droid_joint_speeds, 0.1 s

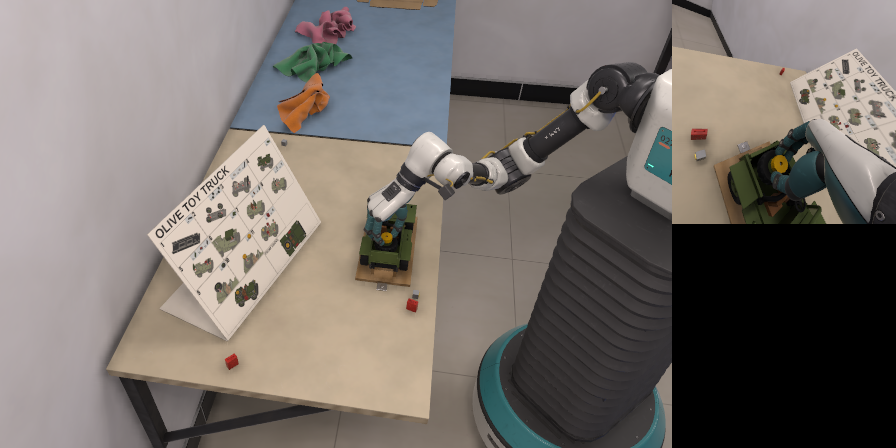R joints 18 27 114 19 -90 18, 497 -356 891, 0 0 -100, 99 -16 0, 22, tips 15 27 124, 24 65 125, 6 63 125, -10 40 66, -22 39 59. Torso joints 311. Base. Camera 1146 373 1877, -41 -59 -70, -82 58 -1

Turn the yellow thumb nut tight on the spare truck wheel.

[0.08, -0.27, -0.04, -0.52, -0.21, 0.19, 0.83, 0.010, 0.070, -0.009, 0.001, -0.035, -0.009, 0.000, -0.041, -0.010, 0.001, 0.009, -0.012, 0.000, 0.000, 0.000, 0.000, 0.000, 0.000, 0.00]
